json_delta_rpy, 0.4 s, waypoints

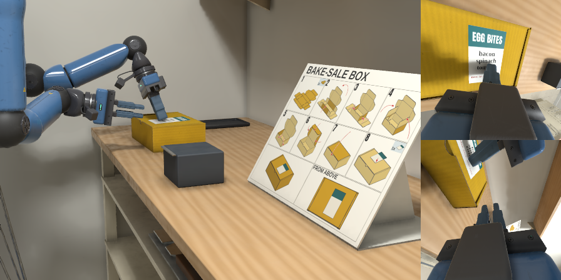R 464 -122 981, 88 -44 -17, 16 -6 98, 13. L 578 -70 950, 14 -40 -90, -37 -87 33, 0. Base. Camera -344 -1370 1196, 64 74 -20, 76 -65 -1

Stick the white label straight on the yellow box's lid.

{"right": {"position": {"x": -1.2, "y": -8.0, "z": 7.5}, "grip": 0.45}, "left": {"position": {"x": -1.2, "y": 1.2, "z": 6.6}, "rotation": {"roll": 0.3, "pitch": 0.4, "yaw": 0.0}, "grip": 0.16}, "base": {"forward": -0.1, "left": 0.2, "turn_left": 0.0}}
